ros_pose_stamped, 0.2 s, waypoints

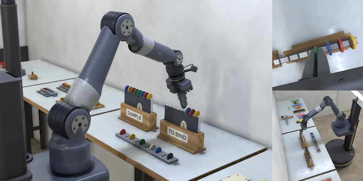R 651 60 1018, 35 1 -94, 1 -100 0, 4. Base. Camera -542 -1137 1569, 59 76 -28, 79 -61 1
pose: {position: {x: 0.6512, y: 0.0603, z: 1.0177}, orientation: {x: -0.984, y: -0.005, z: -0.177, w: 0.003}}
gripper: {position: 0.0038}
base: {forward: 0.0000, left: 0.0000, turn_left: 0.000}

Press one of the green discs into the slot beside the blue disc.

pose: {position: {x: 0.6541, y: 0.0607, z: 1.0160}, orientation: {x: -0.984, y: -0.005, z: -0.179, w: 0.002}}
gripper: {position: 0.0000}
base: {forward: 0.0000, left: 0.0000, turn_left: -0.001}
